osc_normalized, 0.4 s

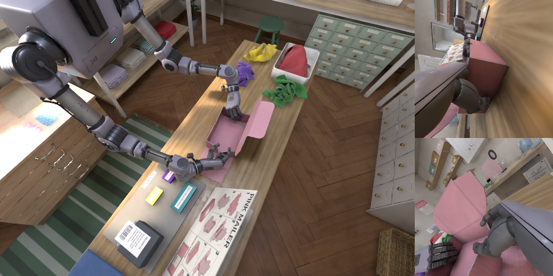R 596 -67 866, 13 98 -16, 99 -13 0, 25, tips 17 19 124, 23 75 126, 5 44 73, -11 40 65, -27 37 59. L 605 166 822, 58 -21 -78, 14 98 -16, 6, tips 15 -38 123, 22 -59 124, 5 -59 125, -12 -60 122, -31 -63 109. Base. Camera 680 -464 1669, -19 46 -87, 94 34 -2

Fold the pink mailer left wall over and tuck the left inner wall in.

[0.000, 0.000, 0.000, 0.000, 0.000, 0.000, 0.41, 0.000, 0.000, 0.000, 0.000, 0.000, 0.000, 0.000, 0.000, 0.000, 0.000, 0.000, 0.000, 0.000, 0.000, 0.000, 0.002, 0.001, -0.018, 0.009, -0.002, 0.001, 1.00, -0.001, 0.017, 0.004, 0.000, -0.006, 0.001, 0.000, -0.006, 0.003, 0.001, 0.006, 0.001, 0.000, 0.000, 0.000, 0.000, 0.000, 0.000]
